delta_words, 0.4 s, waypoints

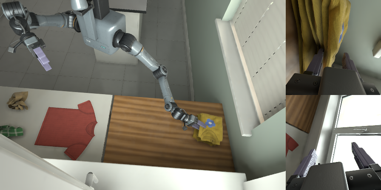R -417 677 584, 57 47 -67, 31 -88 -35, 93. L 492 1244 525, 89 29 -35, 27 -96 -11, 51. Base. Camera 2093, 4 84 53, 100 -5 0

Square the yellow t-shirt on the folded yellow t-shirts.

R right 0 L right 2 up 8 near 1
